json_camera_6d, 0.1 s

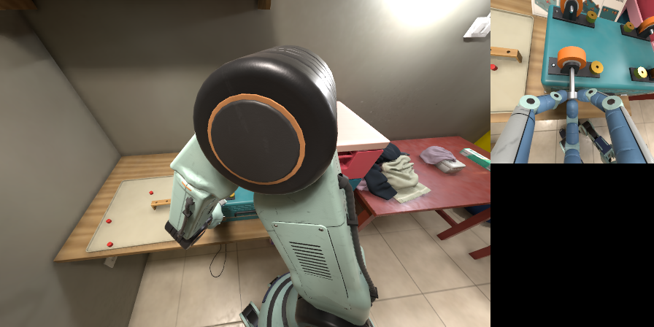R -107 175 636, 12 10 99, 95 27 -15, 8, tips 0 -16 146, 14 8 147, -2 2 139. Base. Camera 757, 0 -72 -69
{"arm": {"position": [-0.107, 0.175, 0.636], "rotation": [0.280, -0.958, 0.064, 0.952, 0.269, -0.145], "gripper": 0.008, "thumb": [0.000, -0.016, 0.146], "index": [0.014, 0.008, 0.147], "middle": [-0.002, 0.002, 0.139]}, "base": [0.000, 0.000, 0.000]}

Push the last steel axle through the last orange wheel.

{"arm": {"position": [-0.107, 0.174, 0.637], "rotation": [0.279, -0.958, 0.064, 0.952, 0.268, -0.145], "gripper": 0.000, "thumb": [0.000, -0.007, 0.142], "index": [0.005, -0.005, 0.140], "middle": [-0.002, 0.001, 0.140]}, "base": [0.000, 0.000, 0.000]}
